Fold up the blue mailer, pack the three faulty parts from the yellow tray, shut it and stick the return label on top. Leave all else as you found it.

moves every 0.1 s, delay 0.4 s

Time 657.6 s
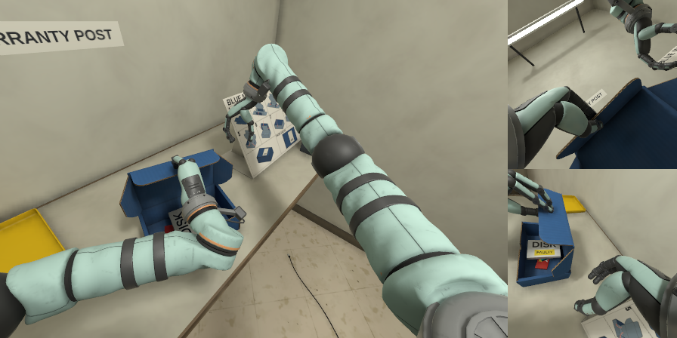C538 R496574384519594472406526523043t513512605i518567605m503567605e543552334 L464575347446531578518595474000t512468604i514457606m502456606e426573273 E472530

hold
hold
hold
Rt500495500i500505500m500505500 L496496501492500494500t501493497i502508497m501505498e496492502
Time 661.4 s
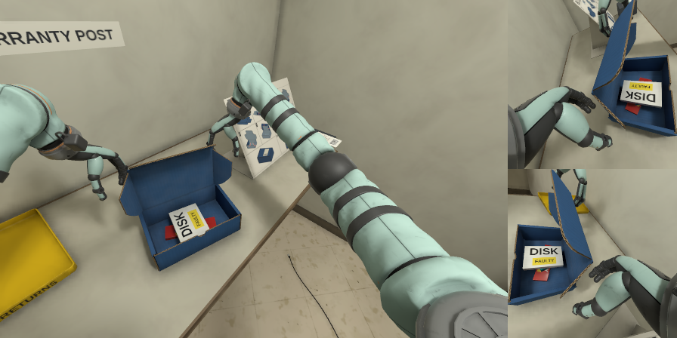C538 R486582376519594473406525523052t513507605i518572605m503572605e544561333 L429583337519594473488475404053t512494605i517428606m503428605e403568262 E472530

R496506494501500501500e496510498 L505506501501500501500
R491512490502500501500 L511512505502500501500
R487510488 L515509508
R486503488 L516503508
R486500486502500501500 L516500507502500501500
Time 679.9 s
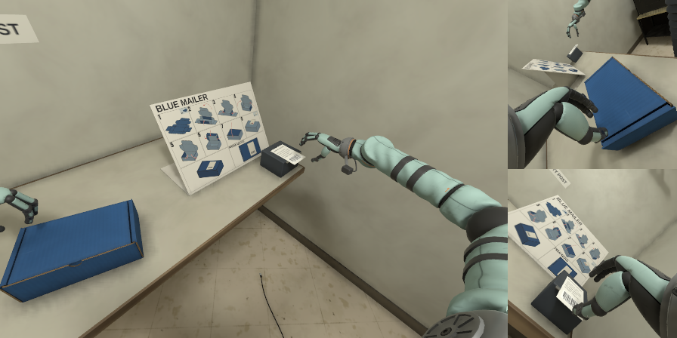C538 R554593403457581540441441556055t512506605i518573605m503573605e611563305 L383596321500600500421500439030t513482604i517440605m503439605e382565240 E472530

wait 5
R501504499504501504500t500503500i500495500m500495500
R503510500509502508500e495544492
R506515501511501510500t500503500i500495500m500495500e487557491
R506517503511500511500t500503500i500495500m500495500e477558494
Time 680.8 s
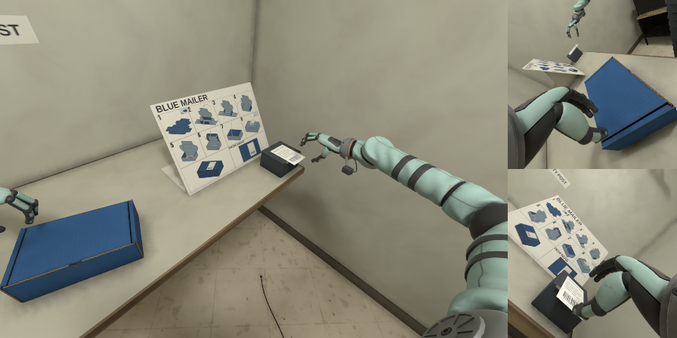C538 R554593403457581540441441556055t512506605i518573605m503573605e611563305 L383596321500600500421500439030t513482604i517440605m503439605e382565240 E472530

R502516506510501511500t500503500i500495500m500495500e469552499
R497515508509501510500t500504500i500495500m500495500e464543504
R492513509508500507500t500504500i500495500m500495500e463531509
R488511510506500505500t500504500i500495500m500495500e466520512
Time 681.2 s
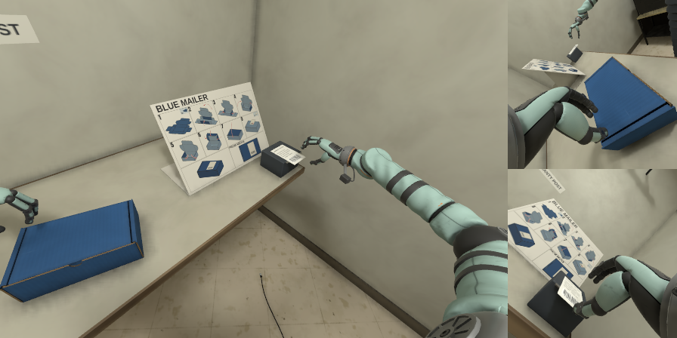C538 R555598404448569550450428548047t513508605i518568605m503568605e606584301 L383596321500600500421500439030t513482604i517440605m503439605e382565240 E472530

R487508509t500505500i500495500m500495500e471510512
R489505508t500505500i500495500m500495500e477505511
R492503506t500505500i500495500m500495500e482501510
R494502505t500505500i500495500m500495500e487500508
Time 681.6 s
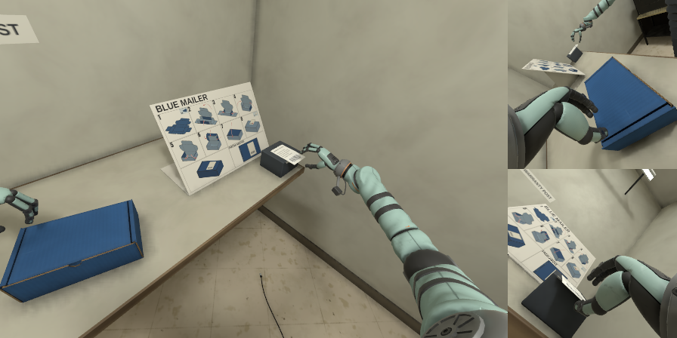C538 R553605409440554559461416537036t513513605i518561605m503561605e591598304 L383596321500600500421500439030t513482604i517440605m503439605e382565240 E472530

Rt500506500i500495500m500495500
Rt500506500i500494500m500495500
Rt500506500i500494500m500495500
Rt500506500i500494500m500495500
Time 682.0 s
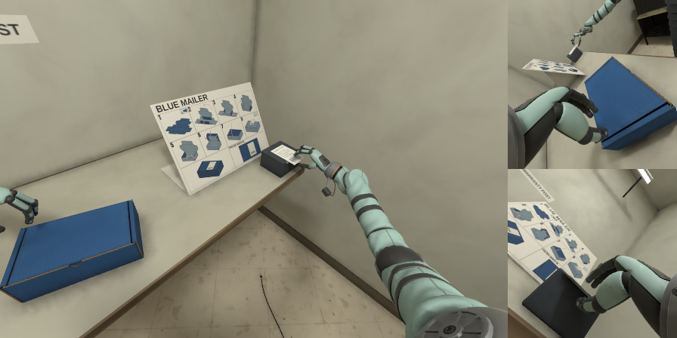C538 R549608412439553559462415537026t513518605i518556605m503556605e583600308 L383596321500600500421500439030t513482604i517440605m503439605e382565240 E472530

Rt500506500i500494500m500495500
R499498499t500506500i500494500m500495500
Rt500506500i500494500m500495500
Rt500507499i500498499m500495500
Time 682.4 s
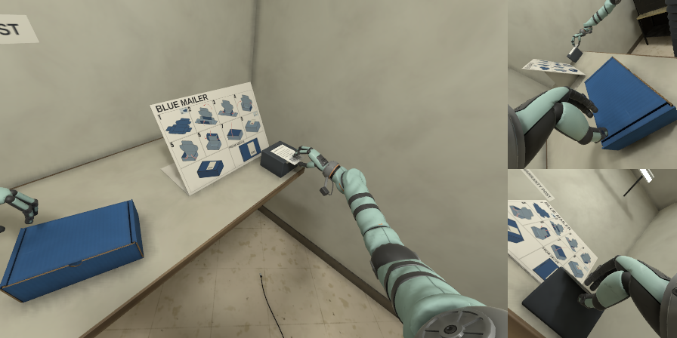C538 R548608413440553559462416537013t513524605i518549606m503550605e583600308 L383596321500600500421500439030t513482604i517440605m503439605e382565240 E472530

Rt500505498i499495498m500499499
Rt501508497i499493497m501498498
R499500499500500500500
hold
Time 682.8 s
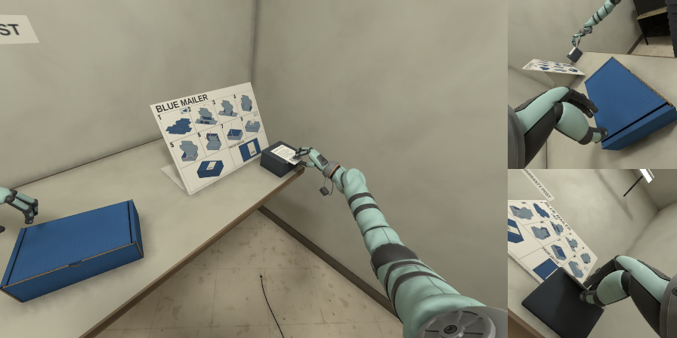C538 R548608413440553559462415537003t513529605i518545606m503545606e583600308 L383596321500600500421500439030t513482604i517440605m503439605e382565240 E472530

R502499497m500498499
R503496495t501507498i500493497
R505490493t501508498m500497499
R507484492t502509497i499492497
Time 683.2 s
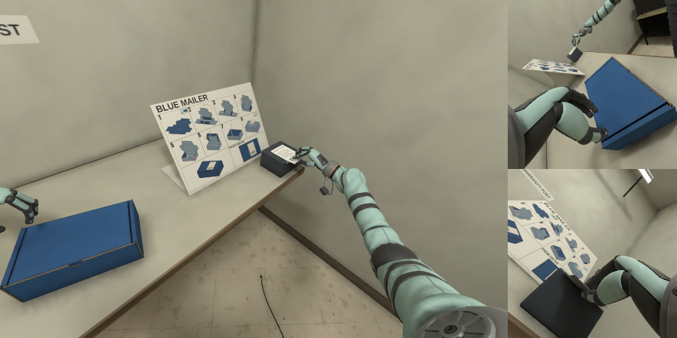C538 R548608413439553559462415537000t512532604i517543606m504545605e583600308 L383596321500600500421500439030t513482604i517440605m503439605e382565240 E472530

R508477492t502512496i499492497m500496499
R504474494i499494498m500495498
R501472498t503513496
R499474499
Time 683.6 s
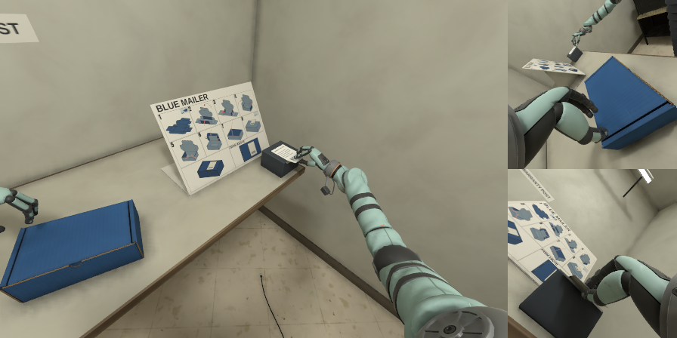C539 R550605411440553559462415537000t512532604i518540605m504544604e587600305 L383596321500600500421500439030t513482604i517440605m503439605e382565239 E472530

R499483499
hold
R500497498
hold
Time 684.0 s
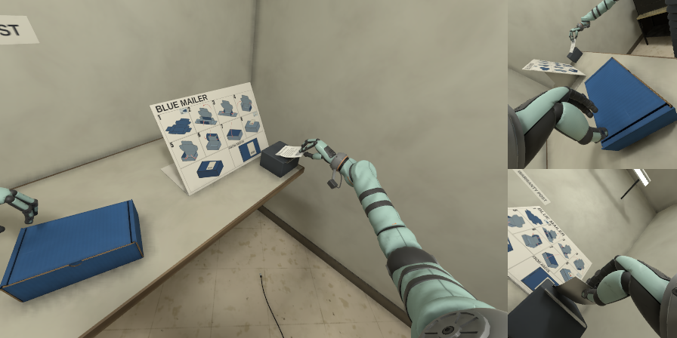C538 R551593410440553559462415537000t512532604i518540605m504543605e591596305 L383596321500600500421500439030t513482604i517440605m503439605e382565240 E472530

hold
Re503495502
Re510488502
Re512485502
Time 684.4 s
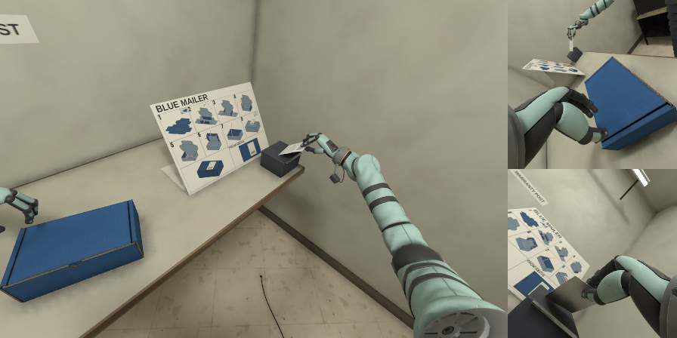C538 R551592410440553559462415537000t512532604i518540605m504543605e592596305 L383596321500600500421500439030t513482604i517440605m503439605e382565240 E472530

Re511485503
Re507489503
R500498499
hold
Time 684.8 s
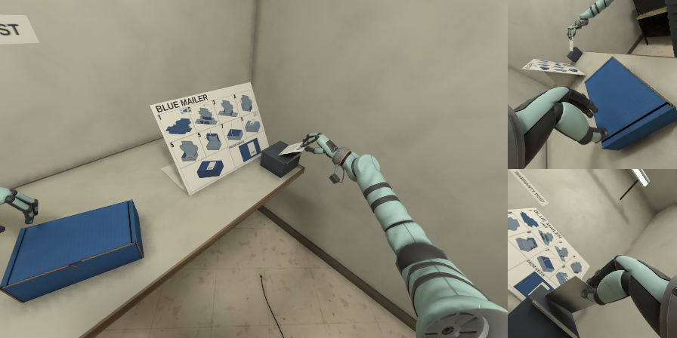C538 R551592410439553559462415537000t512532604i518540605m504543605e596592305 L383596321500600500421500439030t513482604i517440605m503439605e382565240 E472530

hold
hold
R485494488e501506495
R469490479t504513495i499495498e502512489
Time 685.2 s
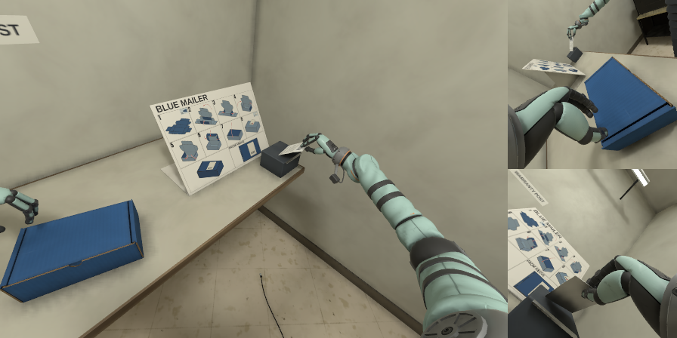C538 R551592410439553559462415537000t512532604i518540605m504543605e598589306 L383596321500600500421500439030t513482604i517440605m503439605e382565240 E472530

R464488475e501512490
R464487475
R465487476
R465489476
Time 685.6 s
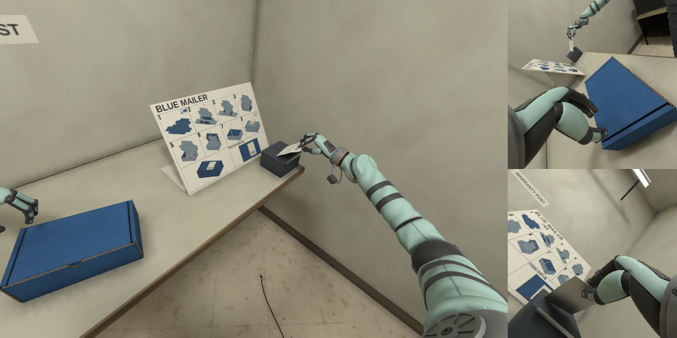C538 R542590405440553559462415537000t512533604i518540605m504543605e599591303 L383596321500600500421500439030t513482604i517440605m503439605e382565240 E472530

R465491476500500500500
R464493476500501500500
R463495475500502501500e503475513
R464497475500502501500e497479515
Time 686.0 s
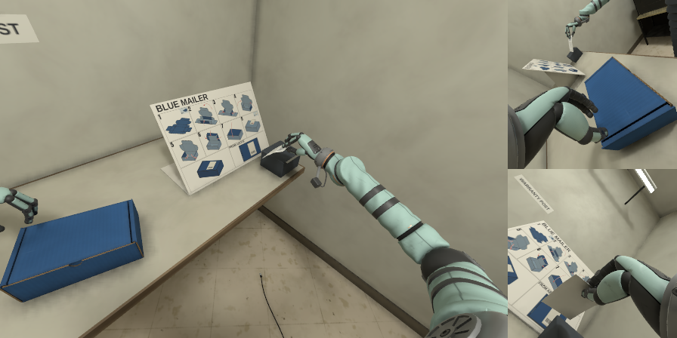C538 R526585394440553560462415537000t513533604i517540605m504543605e603589301 L383596321500600500421500439030t513482604i517440605m503439605e382565240 E472530

R465499475500502500500e492483517
R465499475500503500500e488490517
R464499476500503500500e483498517
R464498476500502500500e479505516
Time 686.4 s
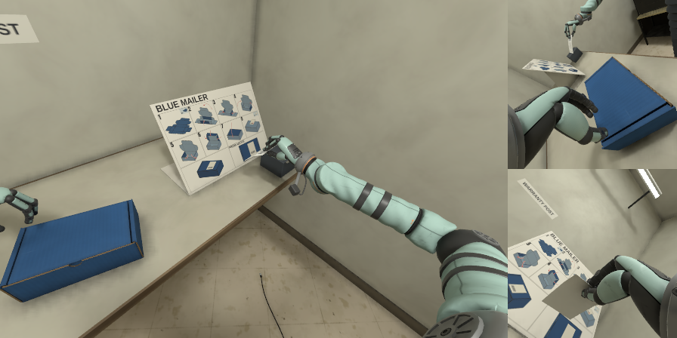C538 R510584384442553562464415538000t513533604i517540605m504543605e605578306 L383596321500600500421500439030t513482604i517440605m503439605e382565240 E472530

R464498475500502500500e475511515
R464499475500503500500e472516514
R464499475500503500500e468519512
R464499475500503500500e465520511
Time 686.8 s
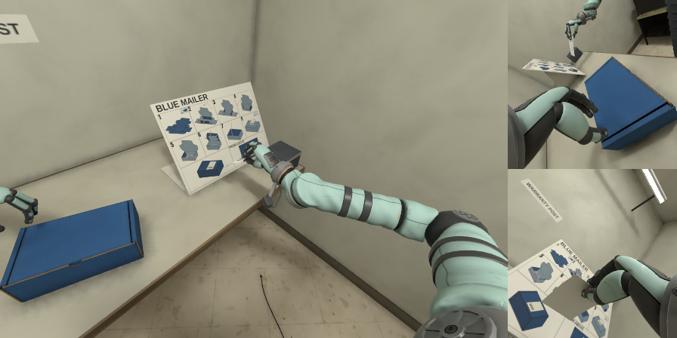C538 R494585374444553564465415540000t513533604i517540605m504543605e599576313 L383596321500600500421500439030t513482604i517440605m503439605e382565240 E472530

R464498475500502500500e462520509
R464498476500502500500
R464499476500503500500
R464499475500503500500
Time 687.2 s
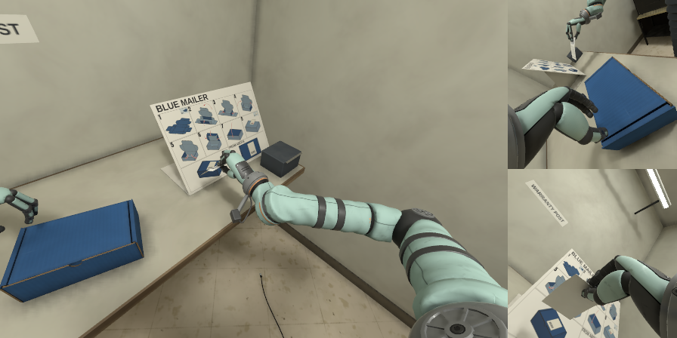C538 R480585364447553567467415541000t513533604i517540605m504543605e585584318 L383596321500600500421500439030t513482604i517440605m503439605e382565240 E472530

R464499475500503500500
R465499475500503500500
R465499475500502500500
R465498476500502500500
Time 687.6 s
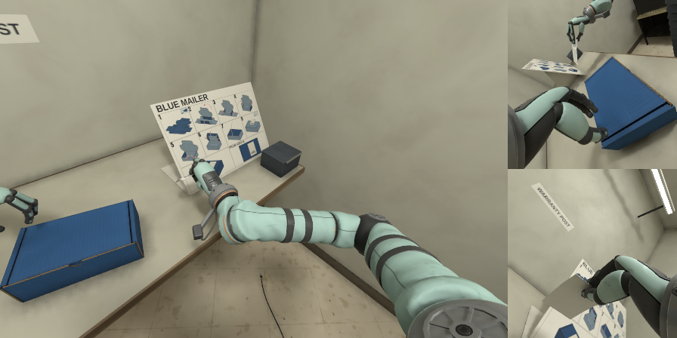C538 R464585354450553569469415543000t513533604i517540605m504543605e567593320 L383596321500600500421500439030t513482604i517440605m503439605e382565240 E472530

R465499476500503500500
R465499475500503500500
R464499475500502500500
R465499476500502500500
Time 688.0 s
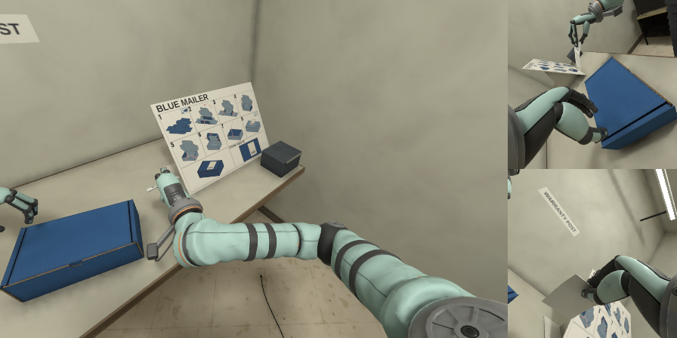C538 R448585343454553571470415544000t513533604i517540605m504543605e547599317 L383596321500600500421500439030t513482604i517440605m503439605e382565240 E472530

R466499476500503500500
R465498475500503501500
R465499475500502501500
R468500477500502500500
